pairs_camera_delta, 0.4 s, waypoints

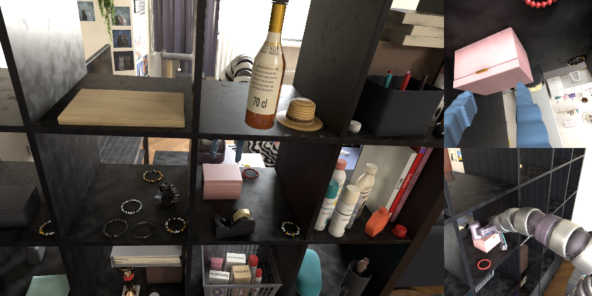R 47 34 1019, -13 92 -36, 99 10 -10, 69. Camera 660, 9 -86 -51

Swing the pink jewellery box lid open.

position x=-2 y=+19 z=-7 rotation rx=-0.4 ry=+0.6 rz=+0.0
